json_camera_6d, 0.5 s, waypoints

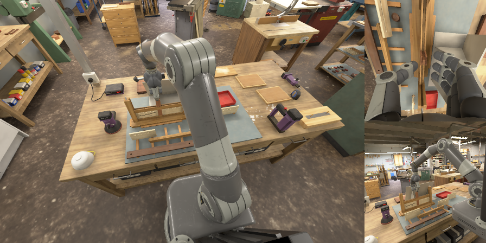R -163 -172 863, -2 53 85, -21 -83 51, 35, tips 0 -30 176, 30 28 179, 0 29 178, -30 28 179. Base. Head -11 53. Camera 847, 0 -60 -80
{"arm": {"position": [-0.163, -0.172, 0.863], "rotation": [-0.978, 0.164, -0.126, -0.205, -0.833, 0.513], "gripper": 0.035, "thumb": [0.000, -0.030, 0.176], "index": [0.030, 0.028, 0.179], "middle": [0.000, 0.029, 0.178], "ring": [-0.030, 0.028, 0.179]}, "base": [0.000, 0.000, 0.000], "head": [-0.190, 0.930]}

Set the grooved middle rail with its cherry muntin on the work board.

{"arm": {"position": [-0.163, -0.107, 0.950], "rotation": [-0.979, 0.164, -0.126, -0.205, -0.834, 0.512], "gripper": 0.036, "thumb": [0.000, -0.030, 0.176], "index": [0.030, 0.028, 0.179], "middle": [0.000, 0.029, 0.178], "ring": [-0.030, 0.028, 0.179]}, "base": [0.000, 0.000, 0.000], "head": [-0.189, 0.929]}
